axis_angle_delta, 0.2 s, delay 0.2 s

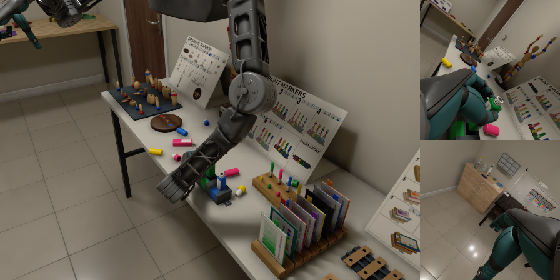R 511 -142 1303, 0 0 -100, 100 0 0, 96, tips 15 -12 123, 23 106 124, 6 106 125, -10 40 66. L 112 224 926, -95 18 -27, 19 98 0, 18, tips 15 -31 124, 24 -64 125, 6 -64 125, -10 -43 56. Base. Camera 727 874 1585, -58 -61 -54, -73 68 1

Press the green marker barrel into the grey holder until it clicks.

right position: 0.0 0.0 0.0; thumb: 0.0 0.0 0.0; index: -0.1 0.0 0.0; middle: -0.1 0.0 0.0; ring: 0.0 0.0 0.0
left position: -0.1 0.1 -0.5; rotation: -0.01 -0.49 -0.87 0.2; gripper: 0.4; thumb: 0.3 -2.7 -1.1; index: -0.2 1.4 -0.5; middle: 0.0 1.2 -0.6; ring: 0.0 0.1 0.1
base: 0.0 0.0 0.0
